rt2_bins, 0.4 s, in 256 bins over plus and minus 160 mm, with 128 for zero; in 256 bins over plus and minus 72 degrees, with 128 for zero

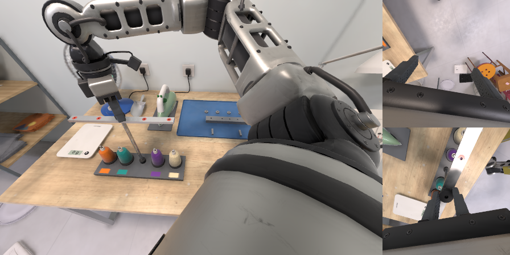R 439 -157 283, 0 0 -100, -95 31 0, 27. L 400 366 396, 0 0 -100, 0 100 0, 110. Base. Head -51 45. Camera 91 -63 521, 45 -55 -71, -78 -63 0

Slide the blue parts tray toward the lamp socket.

0 128 128 128 128 128 128 167 128 128 128 128 128 128 0 128 128 128 128 128
